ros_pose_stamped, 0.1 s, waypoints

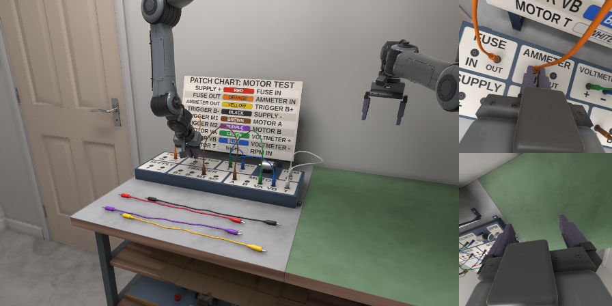R 369 -78 1121, 0 2 -100, 1 -100 -2, 94. L 136 537 943, 57 19 -80, 32 -95 0, 11. Base. Camera -732 -156 1353, 80 49 -34, 52 -85 1
right_pose: {position: {x: 0.3692, y: -0.0782, z: 1.1213}, orientation: {x: -1.000, y: -0.007, z: -0.002, w: 0.011}}
right_gripper: {position: 0.0940}
left_pose: {position: {x: 0.1361, y: 0.5374, z: 0.9431}, orientation: {x: -0.936, y: -0.151, z: -0.315, w: 0.051}}
left_gripper: {position: 0.0115}
base: {forward: 0.0000, left: 0.0000, turn_left: 0.000}

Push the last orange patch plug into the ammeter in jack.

right_pose: {position: {x: 0.3697, y: -0.0778, z: 1.1211}, orientation: {x: -1.000, y: -0.004, z: -0.002, w: 0.008}}
left_pose: {position: {x: 0.1363, y: 0.5382, z: 0.9389}, orientation: {x: -0.936, y: -0.151, z: -0.315, w: 0.051}}
left_gripper: {position: 0.0004}
base: {forward: 0.0000, left: 0.0001, turn_left: 0.000}
